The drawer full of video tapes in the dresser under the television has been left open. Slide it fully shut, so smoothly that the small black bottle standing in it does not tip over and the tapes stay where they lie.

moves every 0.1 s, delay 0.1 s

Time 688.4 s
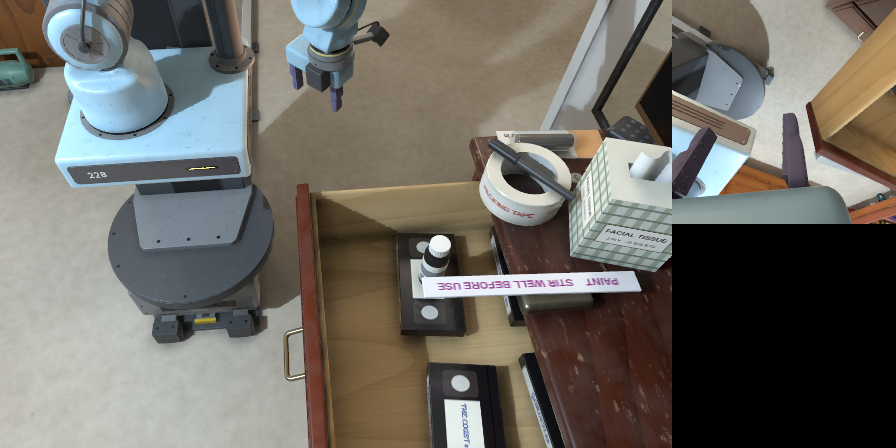C555 R498644408503600505577500437072e453527429

hold
R497500497500502500500
R493500493501506499500
R488500488502510498500
R484500484503513498500
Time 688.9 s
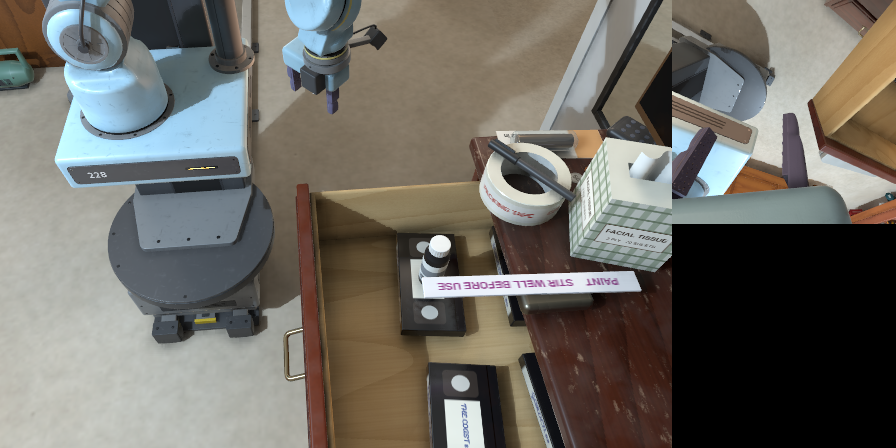C555 R495644406505600506573500432072e452527428

R481501480504515497500
R479502478504517497500
R478502477504518497500
R479503477504518497500
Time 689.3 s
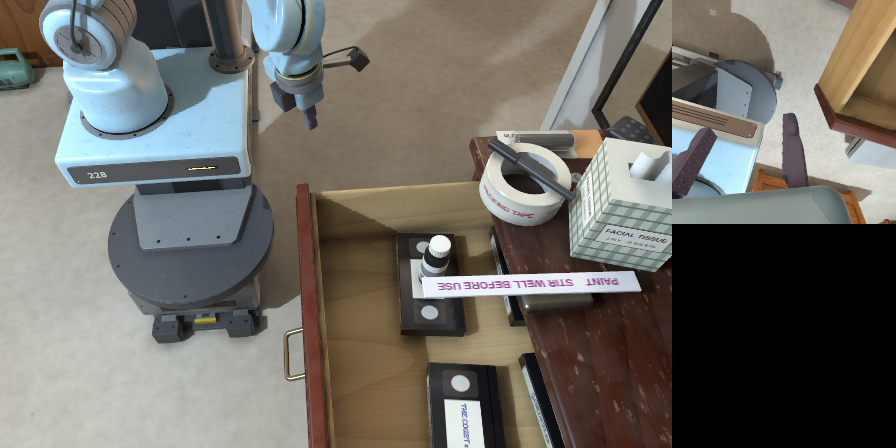C555 R487644397511599509555502417072e448525420

R479505476504518496500
R480506476504518496500
R480507476504518497500
R482509475505518497500
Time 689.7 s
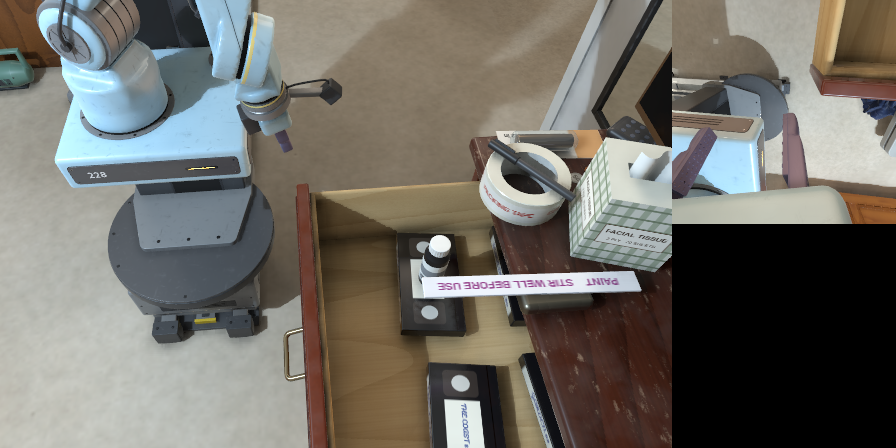C555 R478647387519597511530505405072e444524411

R484511476505518497500
R484513475504519497500
R485514475504518497500
R487516475504518497500
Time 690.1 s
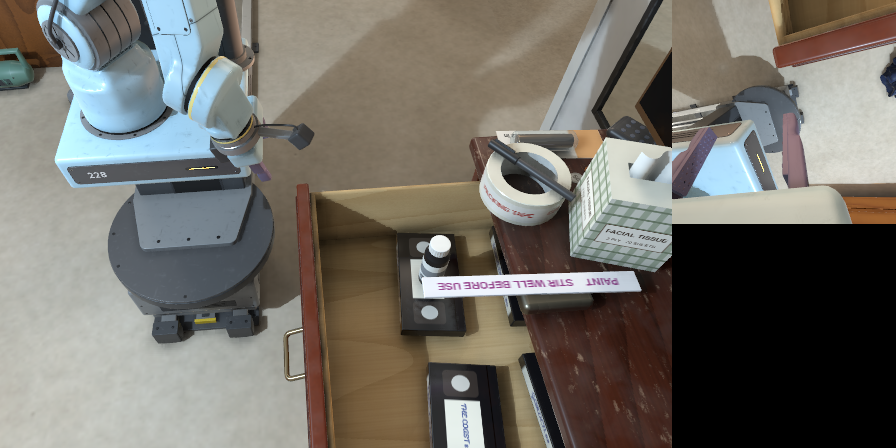C555 R471652376527596511503511401072e443527399

R489518475504518496500
R490519475504518496500
R491520475504518497500e510519472
R493521476504519497500
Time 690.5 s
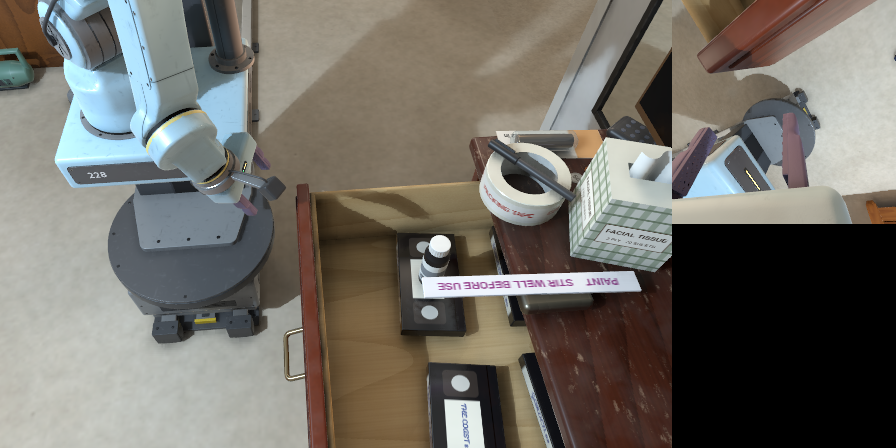C555 R465660365535593509477518404072e445533385

R495522477504518497500
R495523476504518497500
R496524477504518497500
R497524478504518496500
